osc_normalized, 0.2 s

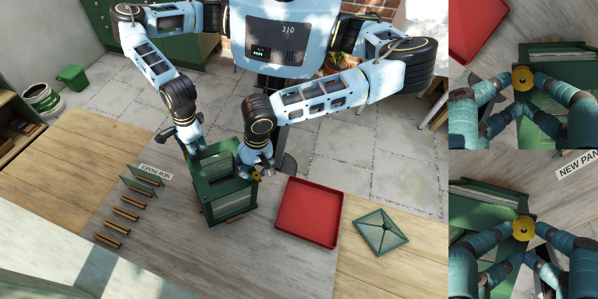R 480 -146 221, 0 0 -100, -53 -85 0, 20, tips 19 -17 130, 19 19 131, -19 6 127, -19 -6 127. L 490 48 222, -1 0 -100, 65 -76 0, 19, tips 18 17 131, 19 -19 131, -19 -7 127, -19 5 127. Camera 846 125 810, -54 -25 -80, -35 93 -5

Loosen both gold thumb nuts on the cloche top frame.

[-0.001, -0.052, 0.000, -0.001, 0.001, 0.675, 0.91, 0.000, 0.000, 0.000, 0.000, 0.000, 0.000, 0.000, 0.000, 0.000, 0.000, 0.000, 0.000, 0.041, -0.018, 0.001, 0.014, 0.000, 0.671, 0.92, 0.000, 0.000, 0.000, 0.000, 0.000, 0.000, 0.000, 0.000, 0.000, 0.000, 0.000, 0.000]
